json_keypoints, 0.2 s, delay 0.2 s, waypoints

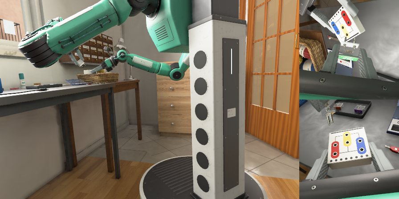R 546 348 844, 23 87 -43, 97 -26 0, 69. L 535 426 910, 37 -44 -81, -34 75 -56, 35. Camera -562 540 806, 88 -46 -15, -47 -88 -5
{"right": {"points": [518.4, 243.5, 895.6, 503.1, 359.7, 844.0, 589.5, 336.7, 843.9]}, "left": {"points": [490.0, 479.3, 1007.7, 525.6, 446.7, 894.5, 544.0, 405.4, 925.4]}}

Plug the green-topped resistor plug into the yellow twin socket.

{"right": {"points": [519.7, 243.4, 896.2, 508.6, 358.0, 844.1, 585.5, 337.9, 844.2]}, "left": {"points": [487.5, 466.0, 1011.0, 531.4, 438.0, 900.5, 541.5, 400.3, 923.4]}}
